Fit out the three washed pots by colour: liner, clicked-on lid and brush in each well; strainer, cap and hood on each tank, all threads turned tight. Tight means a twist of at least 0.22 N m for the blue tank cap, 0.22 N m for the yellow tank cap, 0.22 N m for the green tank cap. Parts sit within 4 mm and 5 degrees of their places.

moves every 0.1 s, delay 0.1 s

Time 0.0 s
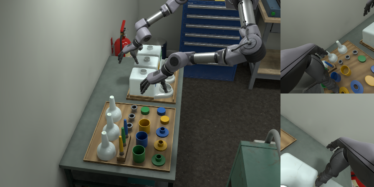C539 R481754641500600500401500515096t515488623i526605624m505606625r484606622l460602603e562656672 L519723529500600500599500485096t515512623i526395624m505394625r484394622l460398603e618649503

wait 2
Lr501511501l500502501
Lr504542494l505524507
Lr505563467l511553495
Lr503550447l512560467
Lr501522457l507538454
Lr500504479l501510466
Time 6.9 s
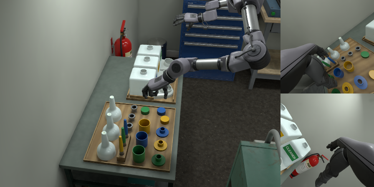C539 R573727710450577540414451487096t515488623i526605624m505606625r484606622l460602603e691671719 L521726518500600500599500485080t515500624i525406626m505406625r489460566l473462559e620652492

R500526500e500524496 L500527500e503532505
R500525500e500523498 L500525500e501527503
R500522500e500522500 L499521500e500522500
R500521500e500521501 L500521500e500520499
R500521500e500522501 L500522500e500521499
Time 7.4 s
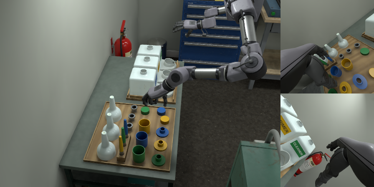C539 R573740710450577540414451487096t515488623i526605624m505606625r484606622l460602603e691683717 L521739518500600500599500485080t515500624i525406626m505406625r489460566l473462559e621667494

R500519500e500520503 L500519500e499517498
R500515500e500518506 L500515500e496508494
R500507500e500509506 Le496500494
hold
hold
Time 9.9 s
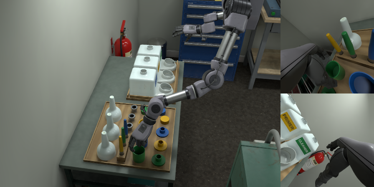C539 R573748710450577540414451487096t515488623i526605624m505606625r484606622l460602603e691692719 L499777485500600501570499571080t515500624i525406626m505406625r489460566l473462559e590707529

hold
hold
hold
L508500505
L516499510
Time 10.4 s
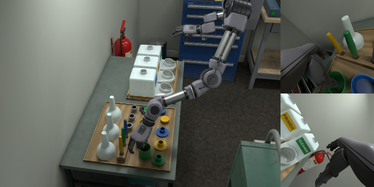C539 R573748710450577540414451487096t515488623i526605624m505606625r484606622l460602603e691692719 L498778483500600500570500572080t515500624i525406626m505406625r489460566l473462559e589707530

L522499512
L518499511
L511499507
L504500504500499500500
hold
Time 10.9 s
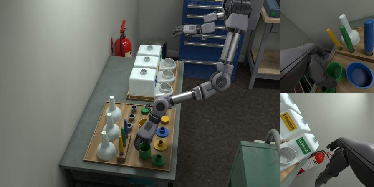C539 R573748710450577540414451487096t515488623i526605624m505606625r484606622l460602603e691692719 L506778488500600500570500572080t515500624i525406626m505406625r489460566l473462559e600710527

L499500500500500500500
L500501499t500498500m500502500
L500506499t500497501i500499500m500501500
L500512500t500492501i500502500m500503500r500500499l500500499
L500517501t500499500i500500499m500501500r500499500l500501500
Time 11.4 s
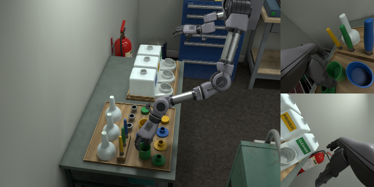C539 R573748710450577540414451487096t515488623i526605624m505606625r484606622l460602603e691692719 L506778488500600500569500572078t515499624i525406626m505407625r489460566l473462559e600710528

L500518500i500499500r500499500l500500501
L500517501i500501500r500500501l500500501
L500513501
L500508500
hold
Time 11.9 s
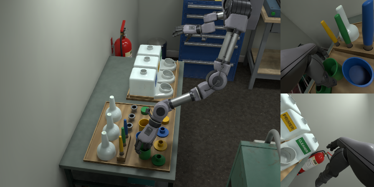C539 R573748710450577540414451487096t515488623i526605624m505606625r484606622l460602603e691692719 L506787489500600500569500572075t515498624i525407626m505408625r489460567l473463560e596711532

Lr500500499
hold
Lt500498500i500501500m500502500
Lt500494500i500504500m500505500
Li500504500
Lt500495500i500504500m500505500
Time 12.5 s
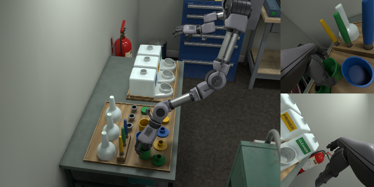C539 R573748710450577540414451487096t515488623i526605624m505606625r484606622l460602603e691692719 L506787489500600500569500572069t515494624i524410626m505411625r489460566l473463560e596711532

Lt500495500i500505500m500505500
Lt500495500m500505500
Lt500501500i500505500m500501500
Lt500499500i500501500
Lt500493500i500502500m500503500l500500499
Lt501487500i500503500m500505499r500500497l500500497
L500498500t501485499i500505500m500507499
L500490499i500506500r500500497l500500497
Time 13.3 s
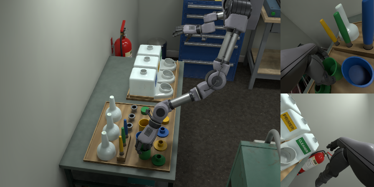C539 R573748710450577540414451487096t515488623i526605624m505606625r484606622l460602603e691692719 L506787489500600500569500572060t515491624i524416625m505415625r489460565l473463559e596711532

L502480498500498500500i500507500m500508499r500500497l500500498
L506467495500493500500l500500498
L510458493500488500500r500500497l500500498
L513452494500484500500
L515450497500482500500r500499497l500499498
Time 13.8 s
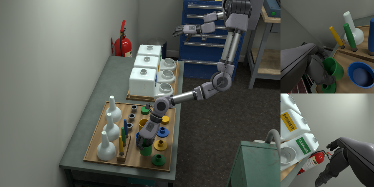C539 R573748710450577540414451487096t515488623i526605624m505606625r484606622l460602603e691692719 L508775487500600500563500578059t515490624i524416626m505415625r489460560l473463555e602709526

L514450503500481500500
L513450508501481500500
L511453514501482499500r500499498l500499498
L510456516500483499500
L506465515500488499500
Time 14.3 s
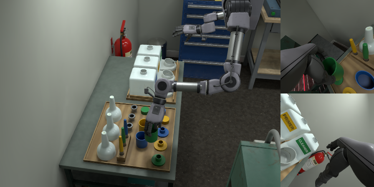C539 R573748710450577540414451487096t515488623i526605624m505606625r484606622l460602603e691692719 L515750489499600500535500594059t515490624i524416626m505416625r488459557l473461553e607703516

L504475511
L502487505501498499500
hold
hold
hold
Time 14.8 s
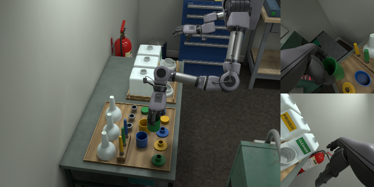C539 R573748710450577540414451487096t515488623i526605624m505606625r484606622l460602603e691692719 L517739494500600500524500597059t515490624i524416626m505416625r488458556l472461551e606701514

hold
B499496498
B497489494
B493480488
L501501502 B490472483
B488465479
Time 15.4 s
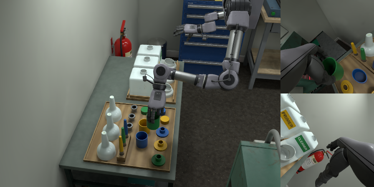C539 R576748715451577541414451488096t515488623i526605624m505606625r484606622l460602603e694692722 L517739500500600500526500597059t515490624i524416626m505416625r488458556l472461551e606701519

B486458476
B484452472
B481446468
B479440464
B477437462
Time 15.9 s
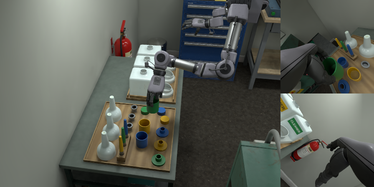C539 R596748741455577545413451496096t515488623i526605624m505606625r484606622l460602603e714692737 L517739532500600500534500594059t515490624i524416626m505416625r488458556l472461551e607701542

B476433460
B475431459
B475430459
L499499500500500501500 B474428457
B475431459
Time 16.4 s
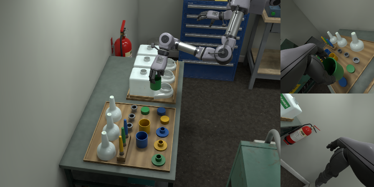C539 R631748777461577551414451509096t515488623i526605624m505606625r484606622l460602603e748692756 L524739581500600500547500588059t515490624i524416626m505416625r488458556l472461551e615701579

B475432459
B477435461
B478436462
B479440465
B481447468
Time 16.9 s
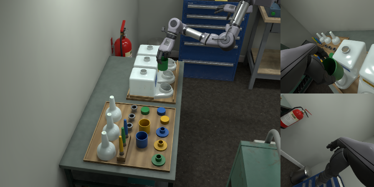C539 R672748808469577556416451521096t515488623i526605624m505606625r484606622l460602603e785692771 L538739630500600500559500580059t515490624i524416626m505416625r488458556l472461551e627702615

B483453471
B486458475
B489465480
B491474485
L499499498 B494482489
